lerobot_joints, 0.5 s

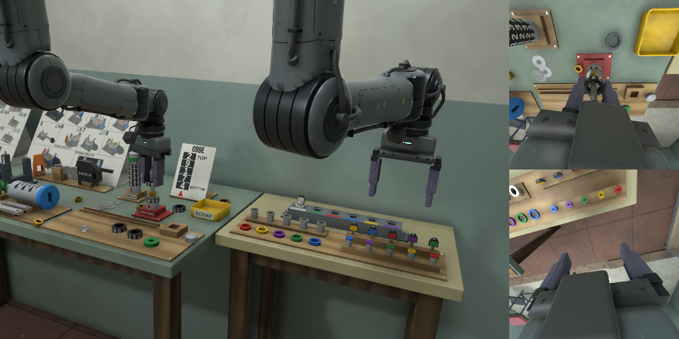R joints -4 -2 16 103 -2 -98 -14, 394 -345 993, 0 0 -100, 0 -100 0, 94. L joints -1 0 6 85 1 -84 -15, 418 285 902, 0 0 -100, -14 -99 0, 35. Torso joints 677. Base. Camera -416 -399 1244, 87 40 -27, 43 -90 5
{"right_j1.pos": -4.0, "right_j2.pos": -1.5, "right_j3.pos": 16.3, "right_j4.pos": 102.8, "right_j5.pos": -2.3, "right_j6.pos": -98.5, "right_j7.pos": -14.1, "right_grip.pos": 100, "left_j1.pos": -1.2, "left_j2.pos": -0.1, "left_j3.pos": 5.6, "left_j4.pos": 85.0, "left_j5.pos": 1.3, "left_j6.pos": -83.7, "left_j7.pos": -14.9, "left_grip.pos": 37, "t1.pos": 677.4, "forward.pos": 0.0, "left.pos": 0.0, "turn_left.pos": 0.0}

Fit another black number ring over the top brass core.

{"right_j1.pos": -4.0, "right_j2.pos": -1.5, "right_j3.pos": 16.3, "right_j4.pos": 102.8, "right_j5.pos": -2.3, "right_j6.pos": -98.5, "right_j7.pos": -14.1, "right_grip.pos": 100, "left_j1.pos": -0.2, "left_j2.pos": -0.1, "left_j3.pos": 5.7, "left_j4.pos": 80.5, "left_j5.pos": 1.2, "left_j6.pos": -80.1, "left_j7.pos": -14.8, "left_grip.pos": 26, "t1.pos": 677.4, "forward.pos": 0.0, "left.pos": 0.1, "turn_left.pos": 0.0}
